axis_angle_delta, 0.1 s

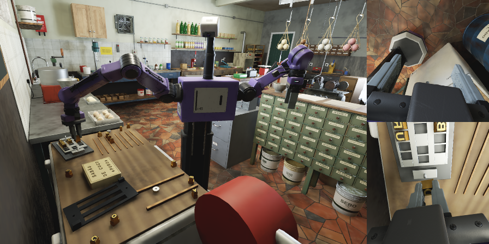R 172 -724 121, 0 1 -100, -67 74 0, 17. L 400 289 338, 1 0 -100, 87 -50 1, 94. Base. Camera 1165 -367 562, -92 19 -36, 19 98 3

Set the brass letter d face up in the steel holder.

right position: -2.3 -2.5 -1.7; rotation: -0.11 0.00 -0.99 6.5; gripper: 0.0
left position: 0.0 0.1 0.0; rotation: 0.98 0.16 0.09 0.1
base: 0.0 0.0 0.0
